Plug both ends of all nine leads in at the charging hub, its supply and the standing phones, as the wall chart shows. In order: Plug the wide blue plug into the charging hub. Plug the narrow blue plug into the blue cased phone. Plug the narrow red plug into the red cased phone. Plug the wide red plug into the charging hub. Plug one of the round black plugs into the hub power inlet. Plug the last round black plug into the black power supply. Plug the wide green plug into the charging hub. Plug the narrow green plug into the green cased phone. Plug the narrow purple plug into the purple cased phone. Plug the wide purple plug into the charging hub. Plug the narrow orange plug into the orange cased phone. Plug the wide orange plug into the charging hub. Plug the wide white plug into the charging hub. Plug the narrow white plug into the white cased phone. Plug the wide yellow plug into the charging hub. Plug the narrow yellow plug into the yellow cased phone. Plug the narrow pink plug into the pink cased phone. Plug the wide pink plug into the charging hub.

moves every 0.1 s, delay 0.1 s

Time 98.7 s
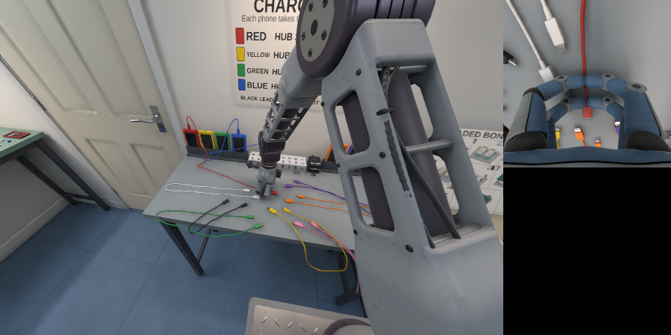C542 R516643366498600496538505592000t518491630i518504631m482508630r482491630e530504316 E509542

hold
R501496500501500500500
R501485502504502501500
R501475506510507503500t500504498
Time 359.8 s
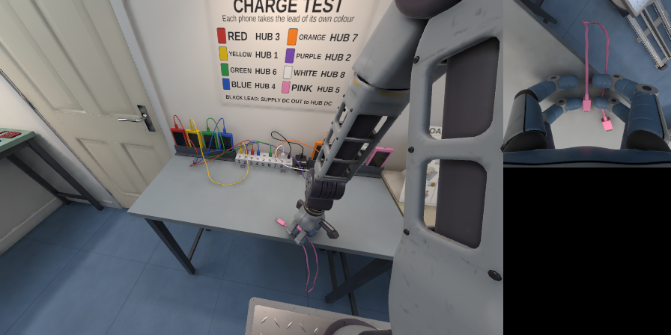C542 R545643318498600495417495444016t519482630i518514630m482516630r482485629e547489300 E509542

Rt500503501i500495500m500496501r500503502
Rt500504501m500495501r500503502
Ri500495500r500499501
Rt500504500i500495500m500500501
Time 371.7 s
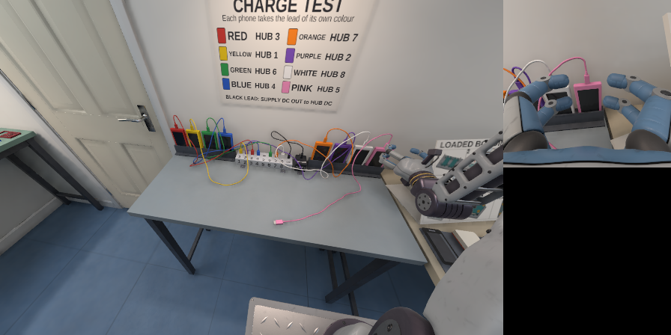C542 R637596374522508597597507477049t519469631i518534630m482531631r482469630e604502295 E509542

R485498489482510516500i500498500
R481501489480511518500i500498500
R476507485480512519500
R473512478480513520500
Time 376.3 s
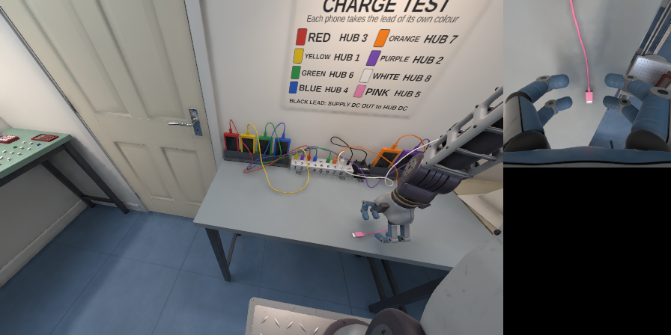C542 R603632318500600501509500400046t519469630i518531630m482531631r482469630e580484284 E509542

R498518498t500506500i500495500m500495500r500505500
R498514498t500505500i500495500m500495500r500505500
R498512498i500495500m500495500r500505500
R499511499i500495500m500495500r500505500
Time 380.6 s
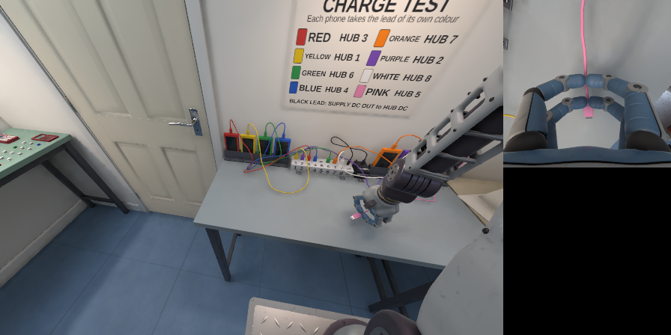C542 R601630335515595529534522409000t519491631i518506631m482509630r482492630e576484286 E509542

R493476558520483485500
R492477558520483485500
R492479559519484485500
R490481559519484485500
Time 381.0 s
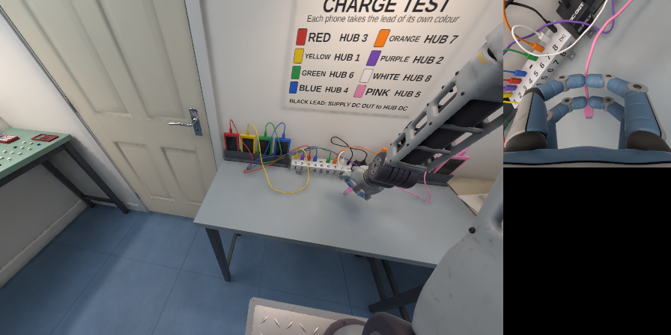C542 R599620359524579557560534428000t519491631i518506631m482509630r482492630e570483288 E509542

R489482559520485485500
R487484558521485483500
R485487557522485481500
R483491551522486480500
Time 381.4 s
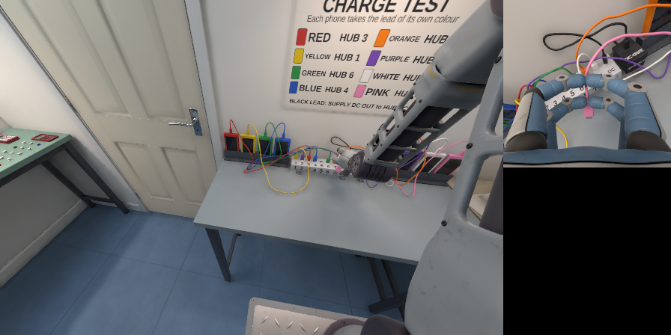C542 R594612383524554580581534452000t519491631i518506631m482509630r482492630e569489298 E509542

R483495544522488480500
R483501534522489480500
R485507524521491480500
R488511515519494481500
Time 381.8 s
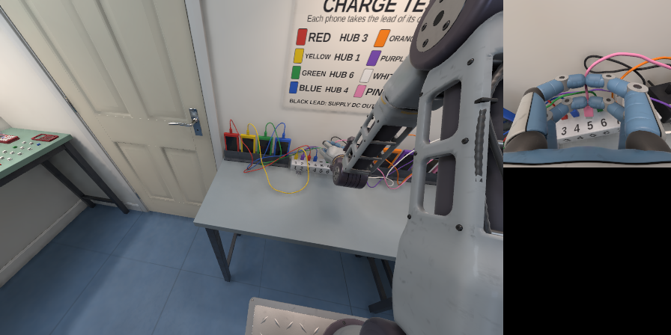C542 R587609400520522595595520475000t519491631i518506631m482509630r482493630e568502314 E509542

R492512509517496483500
R496511505513498487500
R498509504510499491500
R499506502
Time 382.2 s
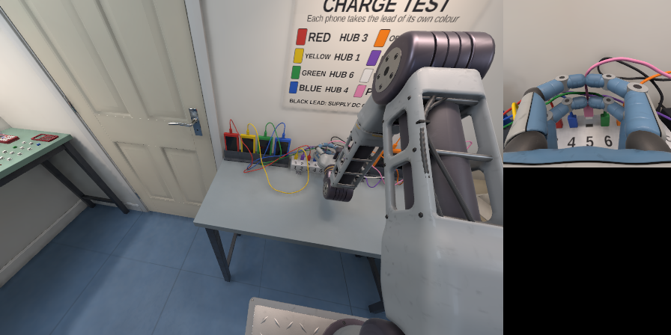C542 R584612404518498598598504483000t519491631i518506631m482509630r482493630e569519327 E509542

R500506501
R501504500501500500500
R501504500
R500502500
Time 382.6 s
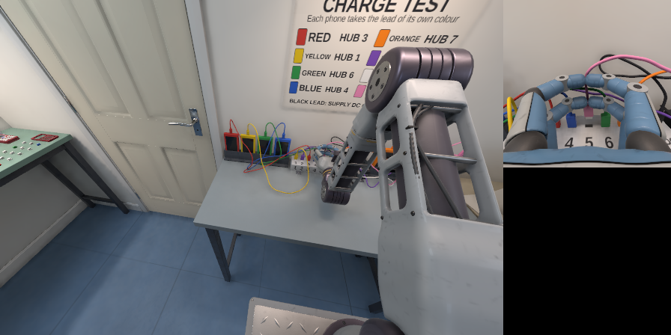C542 R584614405517494598598502483000t519491631i518506631m482509630r482493630e570524330 E509542

R500501500
hold
R500501500
hold
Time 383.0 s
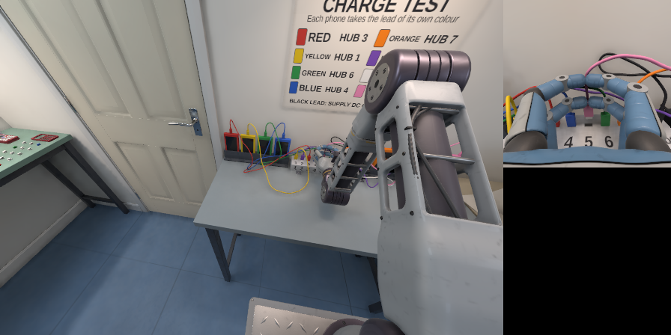C542 R584614405517494598598502483000t519491631i518506631m482509630r482493630e570525331 E509542

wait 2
R500501499
R499503499499499501500
R499505498498499502500
R499506499498499502500
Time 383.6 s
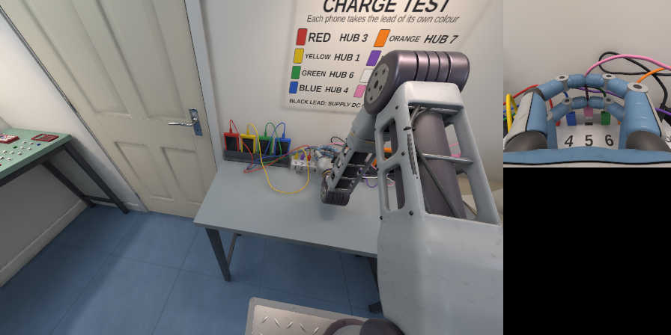C542 R584615404517494598599503483000t519491631i518506631m482509630r482493630e570525331 E509542

R500506499
R500506500
R500506500
R500507500
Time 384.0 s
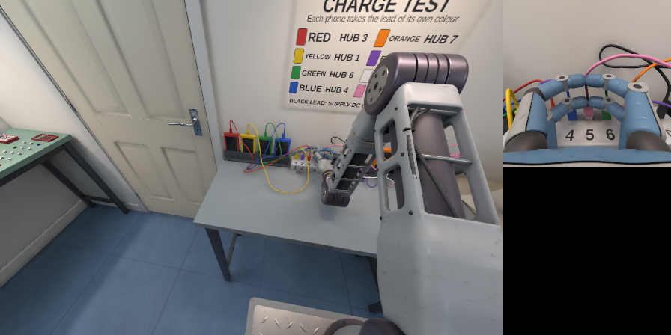C542 R584617404516496599599504484000t519491631i518506631m482509630r482493630e571526331 E509542

R500508500i500493496m500495497r500505497
R500510500t500505498m500494497r500506497
R500511500t500505497i500492495m500493496r500507496
R500512500t500506497i500491495
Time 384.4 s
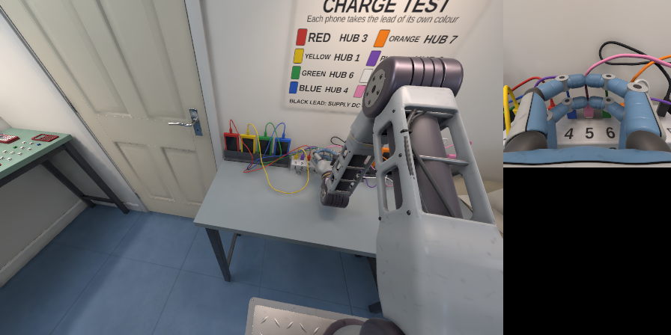C542 R584619404516496599599504484000t519491631i518506631m482509630r482493630e571528332 E509542

R500511500t500506496i500490494m500492495r500508495
R499513500t500507496i500489493m500491495r500509495
R500501500500500500500t500507495i500488492m500490494r500510494
Rt500508495m500489494r500511494
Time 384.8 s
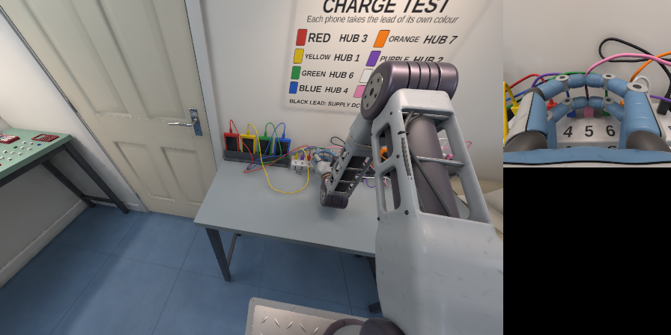C542 R584620405516495599599504484000t519492631i518506631m482509630r482493630e571529333 E509542

R500501500i500487491m500488493r500511493
Rt500509494i500486491r500512493
Ri500485490m500487492r500513492
Rt500510493i500484489m500486491r500514491
R500501500499500501500
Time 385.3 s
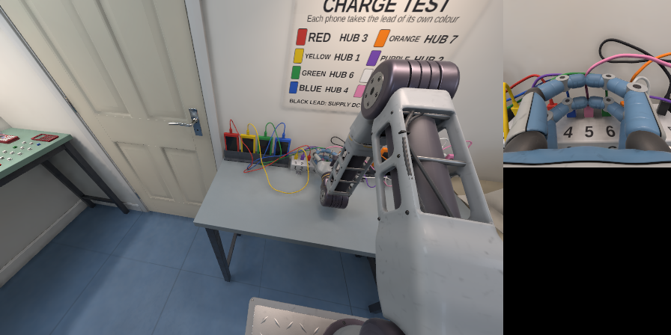C542 R584619404516495599599504484000t519492631i518505631m482509630r482493630e571529333 E509542

R500501499t500503496i500494494m500494495r500505495
R500500498t500489500i500512499m500510500r500489500
Rt500479502i500524500m500521501r500477501
R499500496t500477501i500527501m500523501r500475501
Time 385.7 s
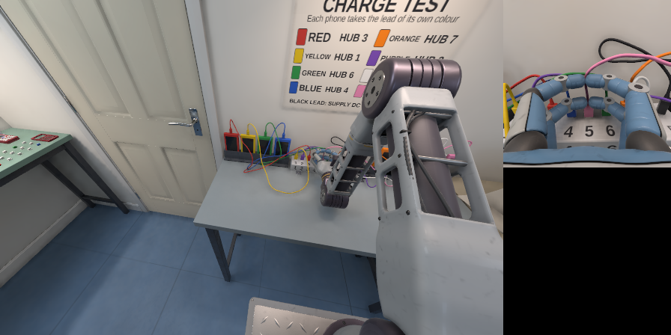C542 R584619404516496599599504484005t519488630i518509629m482511629r482490629e571528332 E509542

R499499493t500486500i500518501m500518501r500483501
R498497489
R498491488502500499500m500503500
R498483490504500499500m500499500
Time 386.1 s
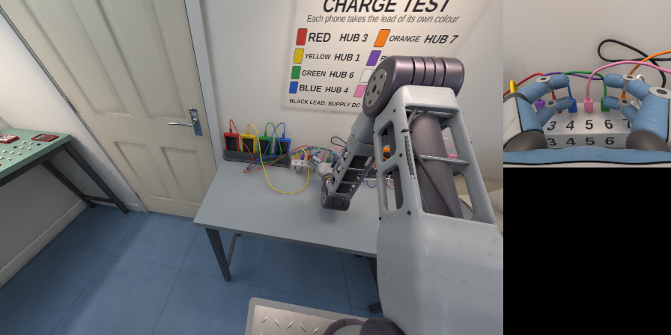C542 R583619400516496599599504484046t519469631i518531631m482532631r482469630e571527332 E509542

R500472494508499498500m500499500
R500466493510499497500m500499500
R497475477505500498500
R492490457498500501500
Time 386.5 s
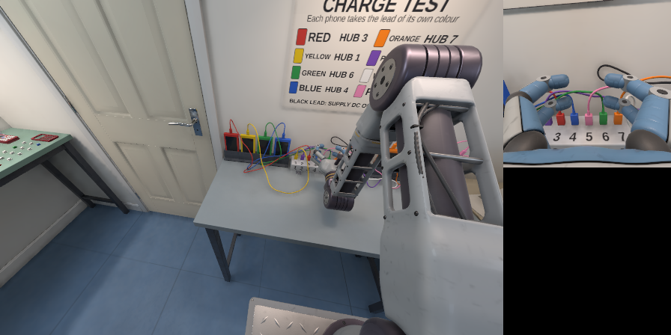C542 R583607397515485598599503485046t519469631i518531631m482531631r482469630e571523329 E509542

R491501450494500502500
R493506455493500502500
R494506467494500501500
R496505478497500501500
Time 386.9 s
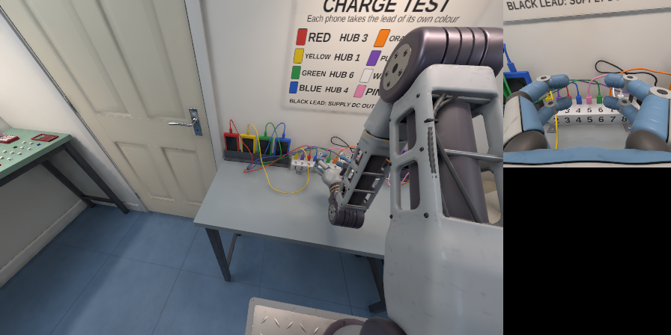C542 R580607378516494599599504484046t519469631i518531631m482531631r482469630e572518326 E509542

R498503490
hold
hold
hold
R507496498500498505500t500502500i500496500m500497500r500503500
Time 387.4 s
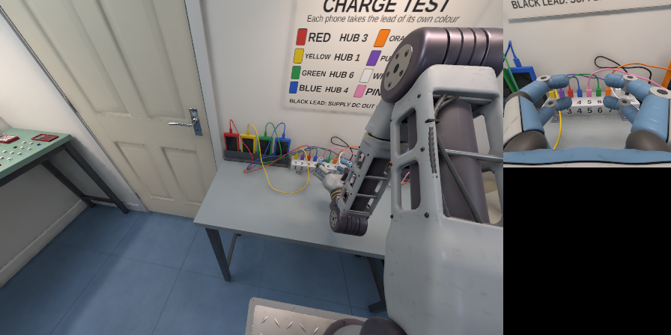C542 R579608374516496599599504484046t519469631i518531631m482531631r482469630e572518326 E509542

R517491496500495510500t500505500i500495500m500493500r500507500
R535485494502493515500t500506500i500495500
R548483494503491518500t500505500i500495500m500495500
R560485492503491517500t500503500i500495500m500495500r500505500
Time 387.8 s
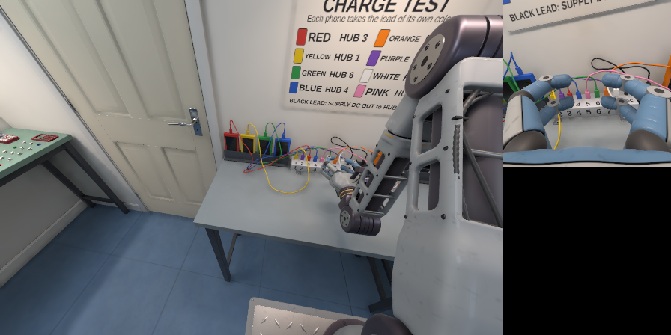C542 R586605373511496599598516490038t519473631i518527631m482526631r482474630e582514320 E509542

R564489489502492513500t500502500i500495500
R565494487502494509500t500502500
R565495484501495507500t500503500
R564498482500495504500t500501499i500496499m500496499r500503499
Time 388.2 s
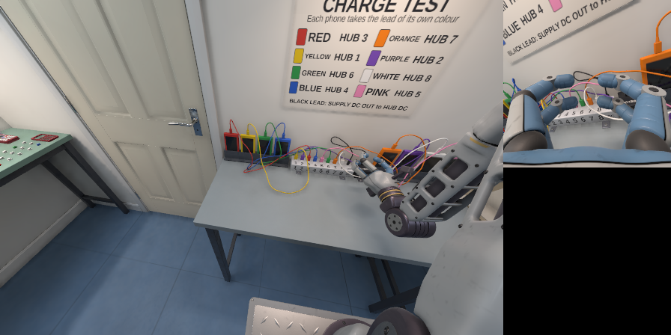C542 R610600369501494600593536501029t519476631i518522631m482522631r482478630e605510303 E509542

R564499479499495502500t500505497i500489495m500489495r500511495
R562502478498496500500t500501500i500501500m500500501r500500501
R562503476497496499500i500503501m500503501r500498501
R560505474496496497500
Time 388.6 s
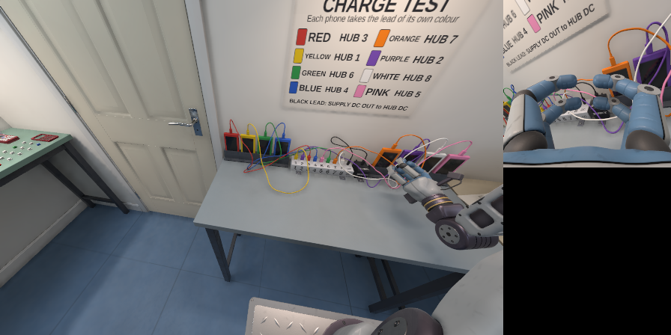C542 R635600361495494600592539507019t519480629i518515628m482515628r482485628e620512287 E509542

R560505472495496496500r500497501
R558506470494496495500
R558507469493496494500
R557508468492496493500
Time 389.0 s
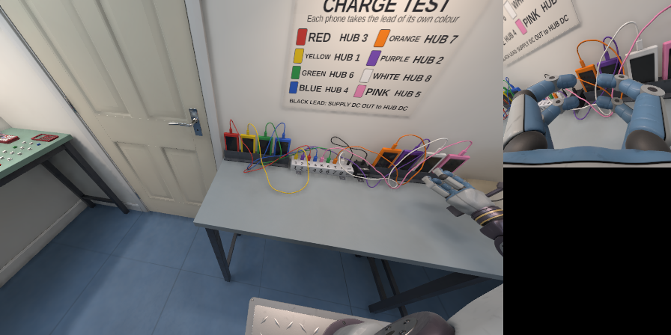C542 R659602350488501599593535511025t519479631i518521630m482521630r482479631e631516274 E509542

R556509467490497493500
R555510466488497492500
R554511466487497491500
R553513466486497491500
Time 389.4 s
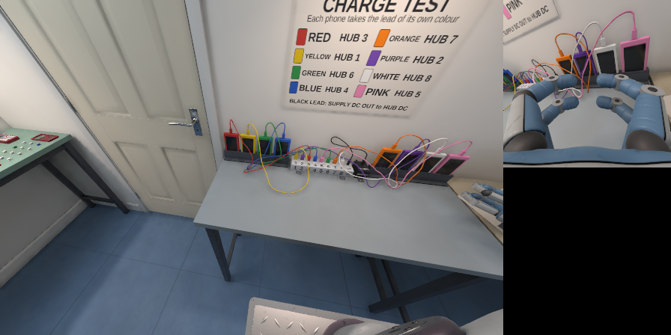C542 R682607337483515597595527512026t519479631i518521630m482521630r482479631e638521263 E509542

R552514465484498490500
R552516465482498490500
R551518466482498490500
R551521467487501491500
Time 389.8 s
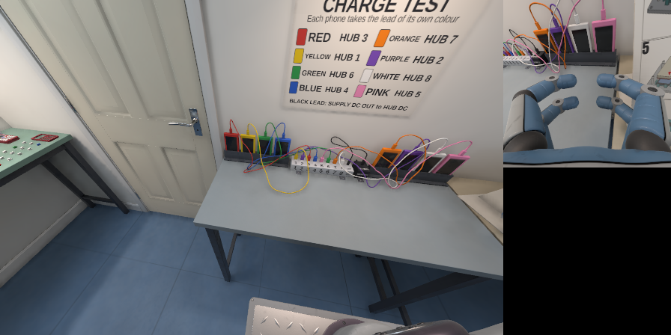C542 R706614321483541590598516512026t519479631i518521630m482521630r482479631e645530254 E509542

R550523469493504492500
R545525476498505493500
R539526486500504493500
R530522497501502494500
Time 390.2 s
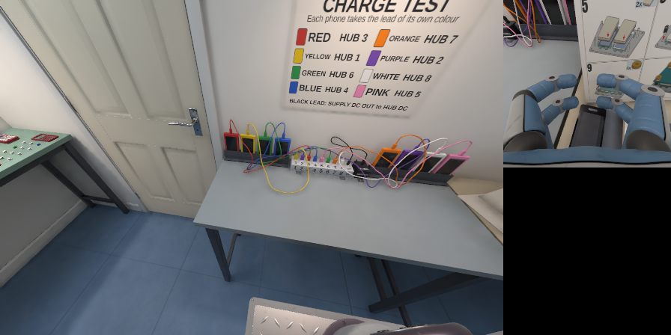C542 R725624310491550586600506507026t519479631i518521630m482521630r482479631e651545249 E509542

R521516504501500495500
R510508505501500496500
hold
hold
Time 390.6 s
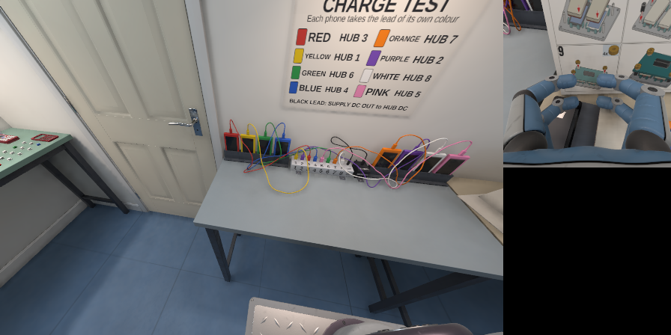C542 R733630310494550586600500507026t519479631i518521630m482521630r482479631e653553249 E509542

R500500500
hold
hold
R500501504
R500501508
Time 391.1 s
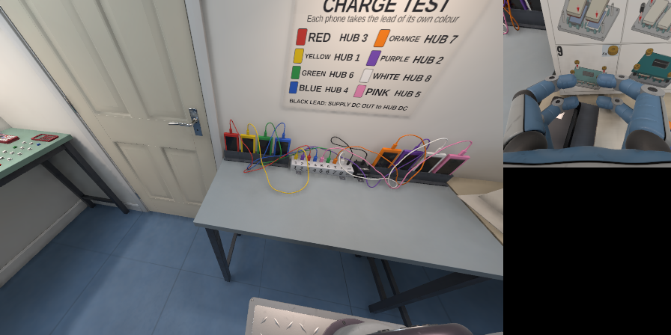C542 R733629310495550587600500506026t519479631i518521630m482521630r482479631e653553249 E509542

R499502513
R499502516
R499503516
R500502514
